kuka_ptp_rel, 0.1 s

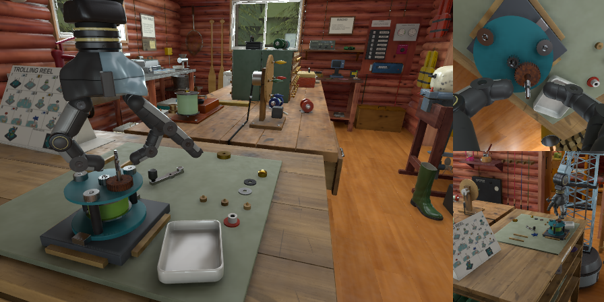R joints -16 74 -22 78 37 36 117, 817 20 1042, -1 -1 -100, -77 -64 1, 38, tips 0 -32 158, 30 124 157, 0 29 160, -30 125 157. Torso joints 936. Camera 551 377 1223, 21 -91 -35, -97 -23 1

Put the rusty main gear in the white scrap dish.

PTP_REL {A1 0.10, A2 0.33, A3 0.14, A4 -0.24, A5 0.09, A6 -0.20, A7 -0.07}
GRIP(37.9)
